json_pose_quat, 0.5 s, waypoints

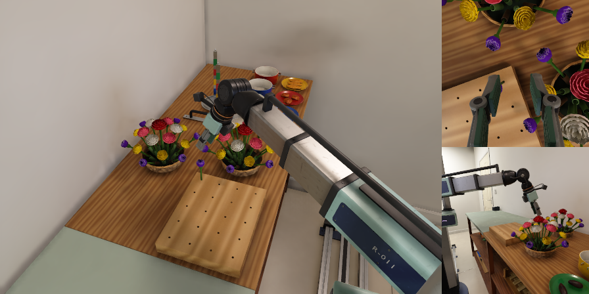R 486 643 131, 6 41 -91, 95 -31 -8, 37. Camera -258 335 773, 73 25 -64, 33 -94 1
{"arm": {"position": [0.486, 0.643, 0.131], "rotation": [0.153, -0.795, -0.568, -0.148], "gripper": 0.037}}

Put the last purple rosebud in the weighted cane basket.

{"arm": {"position": [0.447, 0.652, 0.064], "rotation": [0.132, -0.788, -0.573, -0.181]}}
